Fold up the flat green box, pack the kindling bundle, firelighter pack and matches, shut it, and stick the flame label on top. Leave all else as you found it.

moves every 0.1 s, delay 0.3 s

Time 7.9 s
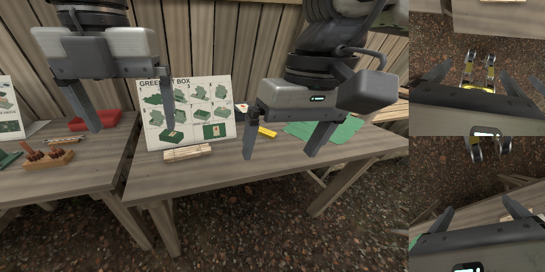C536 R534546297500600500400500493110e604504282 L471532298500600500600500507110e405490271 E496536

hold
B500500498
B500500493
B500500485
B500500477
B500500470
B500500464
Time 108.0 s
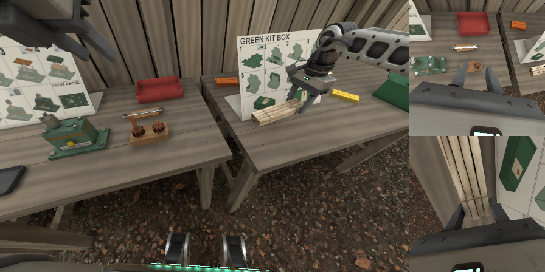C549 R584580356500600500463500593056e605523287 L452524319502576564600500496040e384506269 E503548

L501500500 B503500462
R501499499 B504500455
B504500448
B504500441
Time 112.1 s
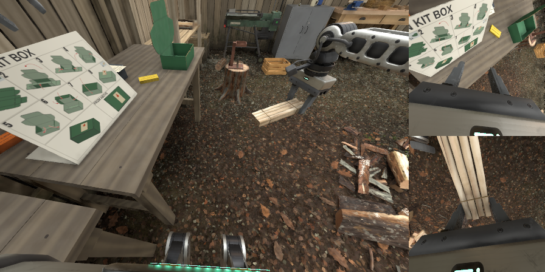C549 R584580355501600500463500593056e605523286 L399512346499583555572462558055e379513264 E503548

L449499489500492496500
L458500493498483491506
L465503498497476487500
L467507499497472485505e503494503
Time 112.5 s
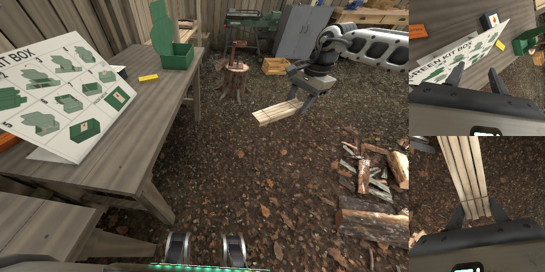C549 R584580356501600500463500593056e605523286 L376512345498583555570461560058e377515261 E503548

L465517492497471485500
L463526485497470486505
L463532487497469486500
L466532494498469486505
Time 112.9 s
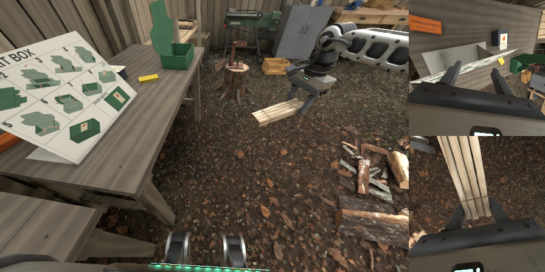C549 R584580355501600500463500593056e605523286 L360515343496586551534453582069e377513261 E503548

L469535499498470487500
L472539500498470488504
L476547496498469488500
L478554491499469489505
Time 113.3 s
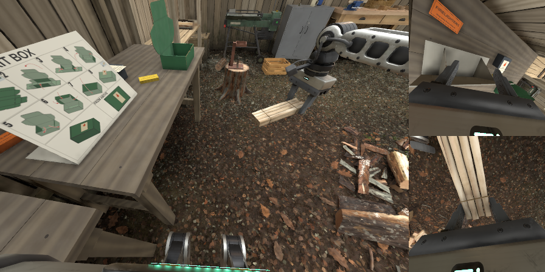C549 R584580355501600500463500593056e605523286 L344529339493589544482455588078e376518260 E503548

L480557488499469490500
L481558487499470490505
L482558488499470489500
L483554488499471490500
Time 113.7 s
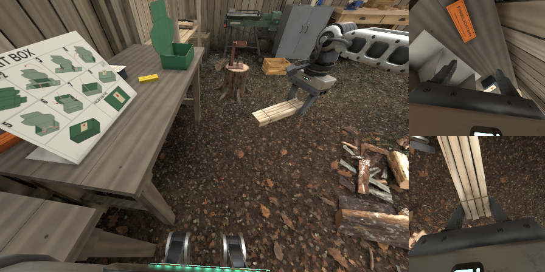C549 R584580356501600500463500593056e605523286 L333551336490592538437465569087e374525256 E503548

L489533492500482494500
hold
hold
L501499500
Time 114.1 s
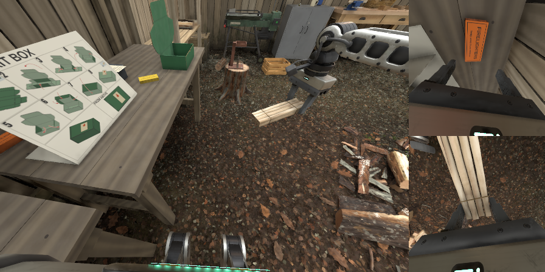C549 R584580355501600500463500593056e605523286 L326575331489594531409477535092e373529254 E503548

hold
L500500500
hold
hold
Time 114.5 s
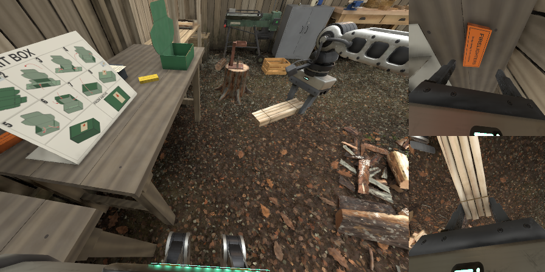C549 R584580355501600500463500593056e605523286 L326576331489594532408478533092e373529254 E503548

L497517498500501500500
L494533497500502500500
L494534497
L498527499
L500520499
L500515499500500500494
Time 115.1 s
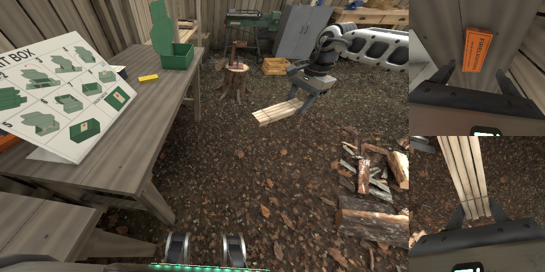C549 R584580355501600500463500593056e605523286 L324585330489594532409478535092e373532255 E503548

L500508499
L500502500500500500494
hold
L500499500500500500494
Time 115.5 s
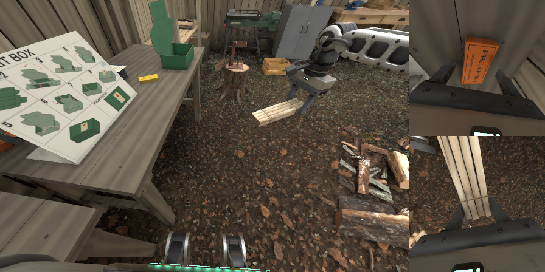C549 R584580355501600500463500593056e605523286 L324594329489594532409478535086e374533255 E503548

hold
L499500500500500500494
hold
hold
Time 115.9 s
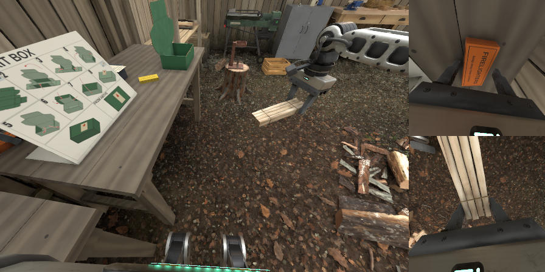C549 R584580355501600500463500593056e605523286 L324593330489594532409478535075e373533255 E503548

L501502500
L501504500500500500494
hold
L500501500500500500494
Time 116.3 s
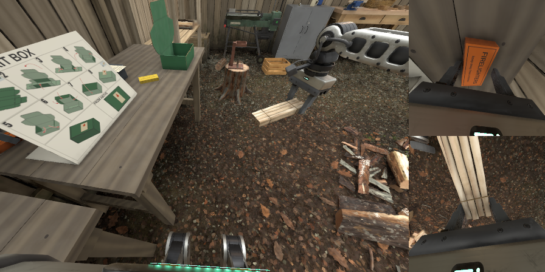C549 R584580356501600500463500593056e605523286 L324594330489594532409478535069e374534255 E503548

hold
L500500500500500500494
hold
L500500500500500500494
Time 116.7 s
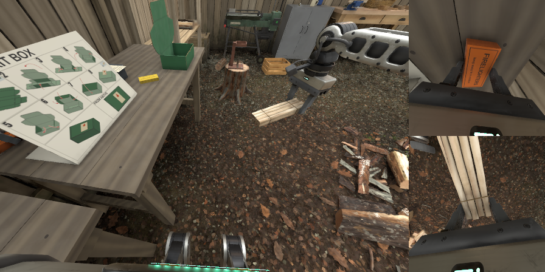C549 R584580355501600500463500593056e605523286 L324595330489594532409478535060e374534255 E503548

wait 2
R489493488500503501500 L500474500
R479487476500506501500 L500449499
R476484471500507501500 L501439495501501503500
R475485472499507501500 L501441494503502507500
R475485472499507500500 L501441492504503509500
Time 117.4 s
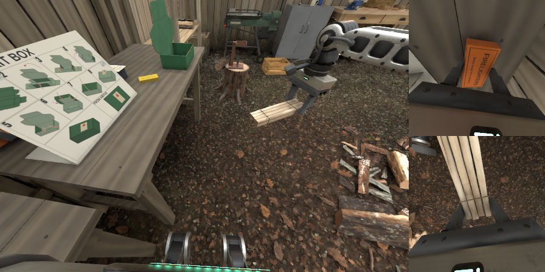C549 R580577350500600501467500595056e608522283 L324583329489594532409478535059e373531254 E503548

R475484472499507500500 L502441490504504510500
R476484472499507501500 L503442489504504511500
R476485472500507501500 L503443490504504511500
R476485472500507501500 L505442490505504511500
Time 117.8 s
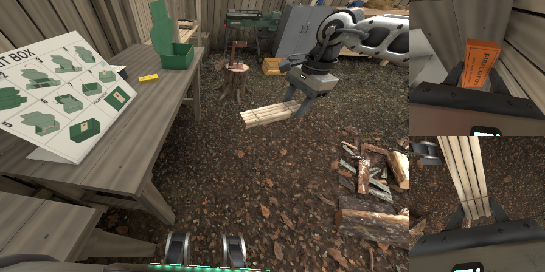C549 R567569336501600500479500598056e611519279 L325554325477589538416462538059e371528246 E503548

R475485472499508501500 L509444490505505512500
R475485473499508501500e497487499 L517451491507506516500
R475485473499507501500 L525459493509507521500
R475485472500507501500e499494500 L534466494510509525500e499512471
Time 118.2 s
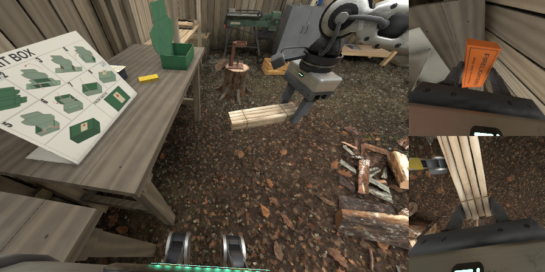C549 R557563324500600500491500600056e612516278 L328528321464580547428444540059e371527242 E503548

R478486474500506500500e495490502 L542472496511510527500e500515471
R487492484499504500500 L547475497511511527500
R495497495 L549475497511511527500
L550475497511511528500
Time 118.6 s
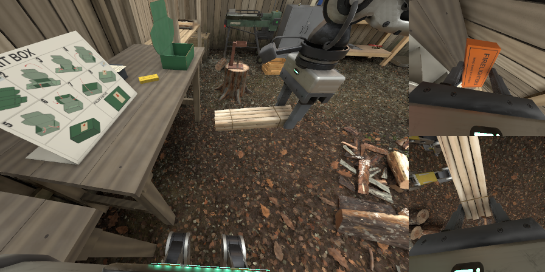C549 R547557312500600500500500600056e610510278 L344514318444553564461415536059e371532230 E503548

L547477496510510526500
L529486498506506516500
L510495500
hold
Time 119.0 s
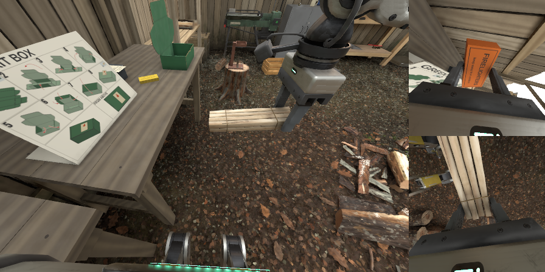C549 R546557312500600499501501600056e609510278 L365504316441519578502403525059e372536221 E503548

hold
hold
hold
B500500497
B500500486
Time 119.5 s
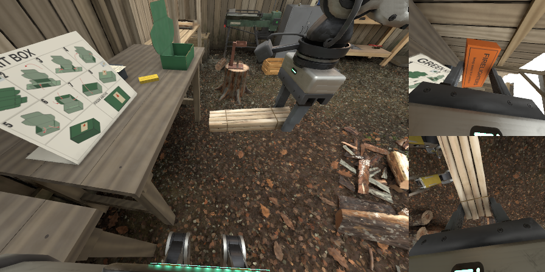C549 R546557312500600499501501600056e610510278 L365503316441518579504403525059e372536220 E503548

B500500471
L501499501 B500500457
R501500500 B500500445
L501500501 B500500437
R501499499 L501500500501501500500 B500500432
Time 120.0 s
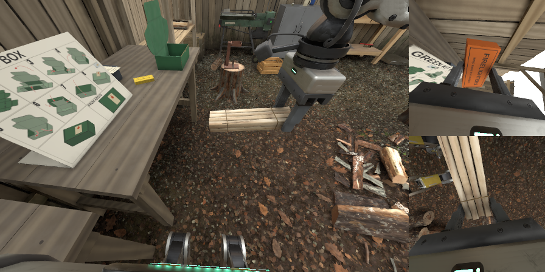C549 R546557312500600499501501600056e611510276 L365503316441518579504403525059e372536223 E503548

B500500431
B500500433
B500500439
B500500447
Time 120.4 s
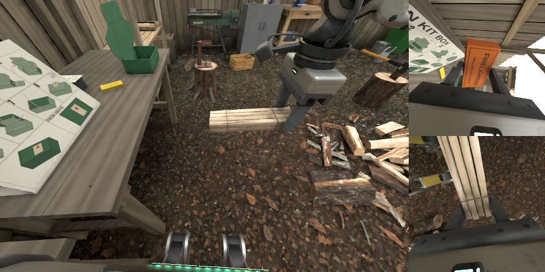C549 R547557312500600499501501600056e611510275 L366503317441517579504403524059e372536224 E503548

B500500459
R499500500 B500500473
L499500499 B500500488
R499499501 L498500498
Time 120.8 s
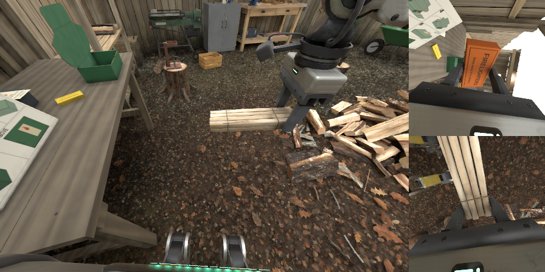C549 R547557312500600500501500600056e611510276 L366503317441517579504403524059e372536222 E503548

R499499500
hold
hold
hold
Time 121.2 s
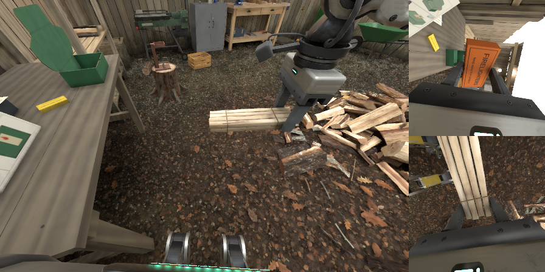C549 R546557312500600499501501600056e610510278 L365503316442517579504403524059e372536220 E503548

B502500500
B506500501
B511500501
B516500502
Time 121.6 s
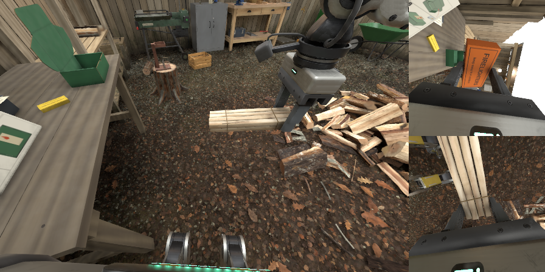C548 R546557312500600500501500600056e610510278 L365503316442517579504403524059e372536220 E503548

B521500502
B525500503
B529500503
B534500504
